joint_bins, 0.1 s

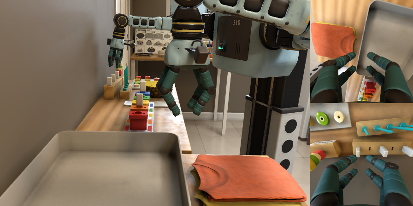R joints 101 93 -97 92 86 -84 -67, 423 -562 143, 16 -6 -99, 42 91 1, 19, tips 19 -18 131, 19 18 131, -19 17 131, -19 -17 131. L joints 92 69 -79 98 -87 103 20, 467 360 200, 0 0 -100, 99 -16 0, 25, tips 19 21 131, 19 -21 131, -19 -20 131, -19 21 131. Torso joints 705. Base. Camera 702 835 367, -32 -90 -29, -94 34 1

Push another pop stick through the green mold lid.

127 128 128 128 128 129 128 43 128 128 128 128 128 128 128 128 128 128 128 128 128 128 128 128 128 128 128 58 128 128 128 128 128 128 128 128 128 128 128 128 128 128 128 128
